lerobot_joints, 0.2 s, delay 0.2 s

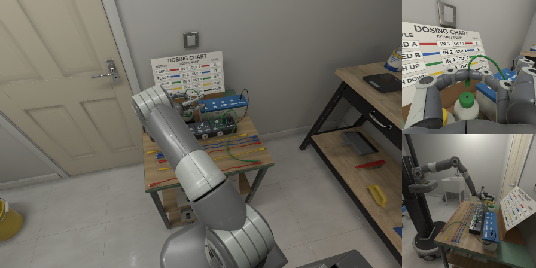R joints -8 69 -8 85 91 -92 98, 800 -197 979, 57 -82 9, -82 -57 0, 0, tips 0 -13 158, 30 105 171, 0 8 160, -30 113 167. Torso joints 800. Base. Head -28 50. Camera 9 121 1665, 57 -30 -77, -46 -89 0
{"j1.pos": -8.4, "j2.pos": 68.9, "j3.pos": -7.5, "j4.pos": 85.5, "j5.pos": 91.0, "j6.pos": -91.6, "j7.pos": 97.8, "grip.pos": 0, "thumb_x.pos": 0.0, "thumb_y.pos": -12.7, "thumb_z.pos": 157.9, "index_x.pos": 30.3, "index_y.pos": 105.1, "index_z.pos": 171.3, "middle_x.pos": 0.0, "middle_y.pos": 8.1, "middle_z.pos": 160.2, "ring_x.pos": -30.3, "ring_y.pos": 112.8, "ring_z.pos": 166.7, "t1.pos": 800.3, "forward.pos": 0.0, "left.pos": 0.0, "turn_left.pos": 0.0, "pan.pos": -27.5, "tilt.pos": 50.3}

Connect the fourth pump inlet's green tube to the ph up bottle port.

{"j1.pos": -8.4, "j2.pos": 71.2, "j3.pos": -8.1, "j4.pos": 83.9, "j5.pos": 90.3, "j6.pos": -92.2, "j7.pos": 99.2, "grip.pos": 0, "thumb_x.pos": 0.0, "thumb_y.pos": -4.0, "thumb_z.pos": 152.9, "index_x.pos": 30.3, "index_y.pos": 97.9, "index_z.pos": 174.8, "middle_x.pos": 0.0, "middle_y.pos": -5.8, "middle_z.pos": 151.8, "ring_x.pos": -30.3, "ring_y.pos": 105.8, "ring_z.pos": 171.3, "t1.pos": 800.4, "forward.pos": 0.0, "left.pos": 0.0, "turn_left.pos": 0.0, "pan.pos": -27.5, "tilt.pos": 50.3}
